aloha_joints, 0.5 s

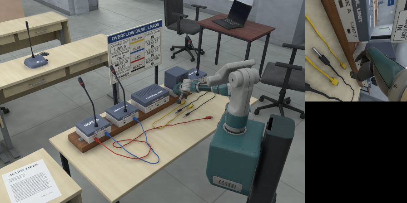R joints 33 79 -48 68 37 -40 16, 480 -729 70, -16 -60 -78, 97 -25 0, 24, tips 15 20 125, 15 74 125, 6 44 74, -9 40 65, -21 39 59. Torso joints 651. Base. Camera -28 891 1128, 34 -77 -55, -91 -41 0
[0.569, 1.376, -0.832, 1.178, 0.645, -0.706, 0.274, 0.25, 0.015, 0.020, 0.125, 0.015, 0.074, 0.125, 0.006, 0.044, 0.074, -0.009, 0.040, 0.065, -0.021, 0.039, 0.059, 0.651, 0.000, 0.000, 0.000]

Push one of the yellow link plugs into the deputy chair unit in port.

[0.557, 1.365, -0.835, 1.132, 0.651, -0.662, 0.260, 0.25, 0.015, 0.019, 0.124, 0.015, 0.073, 0.126, 0.006, 0.044, 0.074, -0.009, 0.040, 0.065, -0.021, 0.039, 0.059, 0.651, 0.000, 0.000, 0.000]
